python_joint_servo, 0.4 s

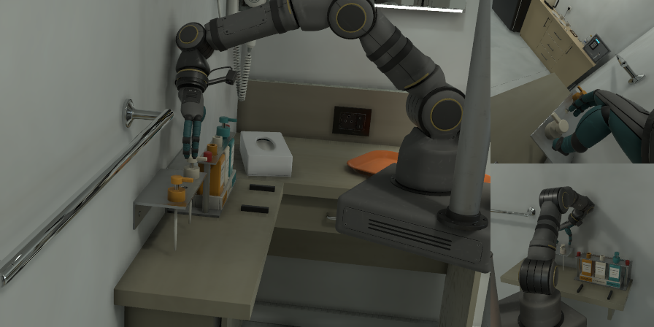R joints -38 39 -16 73 48 78 -110, 430 311 172, 0 0 -100, -51 86 0, 52, tips 13 7 105, 18 71 105, 4 72 106. Torso joints 579. Base. Camera -360 1397 571, 50 -81 -30, -84 -54 5
arm.servo_j([-0.662, 0.686, -0.280, 1.282, 0.838, 1.368, -1.923])
arm.gripper.move(0.052)
arm.move_thumb(0.013, 0.007, 0.105)
arm.move_index(0.018, 0.071, 0.105)
arm.move_middle(0.004, 0.072, 0.106)
torso.move(0.579)
base.move(0.000, 0.000, 0.000)

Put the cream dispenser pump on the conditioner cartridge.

arm.servo_j([-0.664, 0.699, -0.275, 1.267, 0.833, 1.376, -1.928])
arm.move_thumb(0.012, 0.007, 0.104)
arm.move_index(0.018, 0.072, 0.105)
arm.move_middle(0.003, 0.072, 0.106)
